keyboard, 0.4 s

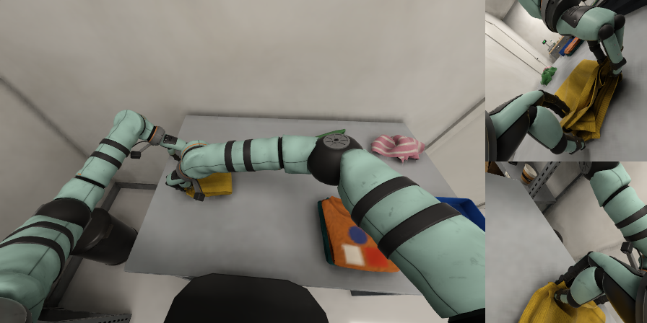R -193 517 289, 6 98 17, -100 5 7, 2, tips 10 25 105, 19 38 104, 4 41 106. L -207 517 409, 17 98 3, -99 17 0, 48, tips 12 -9 104, 18 -70 105, 3 -69 105. Base. Camera 547, -1 79 61, 100 1 0

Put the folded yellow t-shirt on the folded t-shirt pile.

R> x2 L> a4 k1 l1 z2
